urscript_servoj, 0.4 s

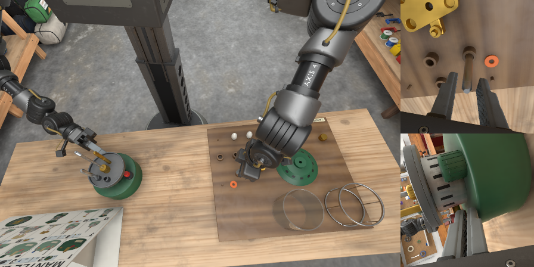R joints 39 35 -88 94 3 4 -46, 474 -19 85, 35 89 -30, -11 -28 -95, 3. L joints 88 62 -123 89 -52 11 19, 450 476 101, -4 -20 -98, 99 -16 0, 26. Torso joints 932. Base. Camera 651 413 735, -43 -13 -89, -17 98 -6
servoj([0.6778, 0.6167, -1.5435, 1.6492, 0.0591, 0.0689, -0.8029]) # right
rq_move(248) # right
servoj([1.5399, 1.0820, -2.1454, 1.5590, -0.9061, 0.1906, 0.3289]) # left
rq_move(195) # left
set_torso([0.932])
set_base([0.000, 0.000, 0.0000])

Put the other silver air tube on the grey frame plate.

servoj([0.6790, 0.6156, -1.5453, 1.6442, 0.0537, 0.0659, -0.8002]) # right
rq_move(239) # right
servoj([1.5058, 1.0695, -2.1432, 1.5364, -0.8772, 0.1865, 0.3231]) # left
set_base([0.000, 0.000, -0.0004])
